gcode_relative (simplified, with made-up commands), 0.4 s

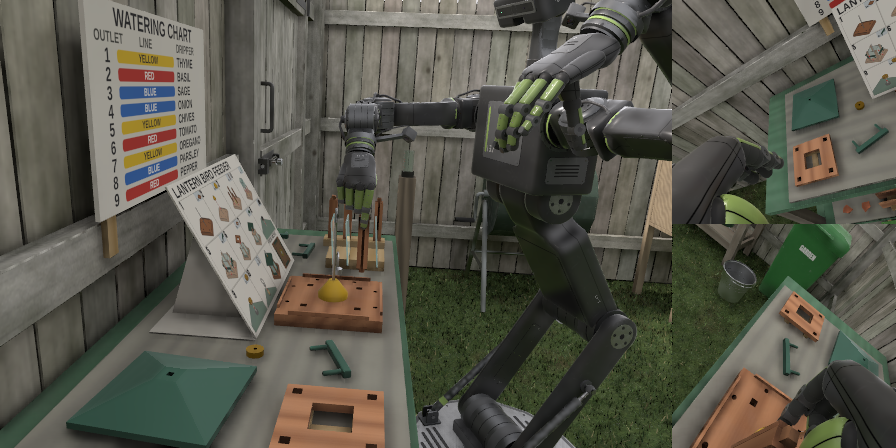R 502 170 1004, -1 0 -100, 33 94 0, 8, tips 15 30 124, 16 61 125, 7 45 63, -10 42 56, -22 42 51. L 389 544 1209, 0 0 -100, -100 0 0, 96, tips 15 12 123, 21 -106 124, 4 -106 125, -13 -107 122, -28 -104 102. Base. Camera 828 1140 1271, -26 -93 -26, -97 25 4

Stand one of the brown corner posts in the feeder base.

T1 G91 G1 X-0.1 Y-0.2 Z-22.2 A0.0 B0.0 C0.0 S0.0
T2 G91 G1 X0.1 Y-0.6 Z0.2
